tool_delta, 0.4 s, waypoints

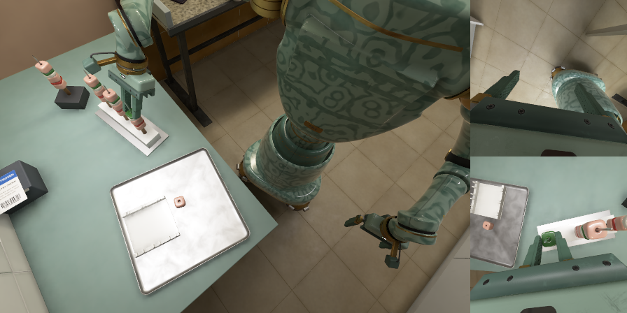R -257 508 359, -27 90 -35, -79 0 62, 27. L 459 740 63, 0 100 0, -84 0 54, 110. Base. Camera 1413, 4 91 41, 100 -5 0

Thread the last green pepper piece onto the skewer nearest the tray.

R500500501500499500511 L500500500 B500500500
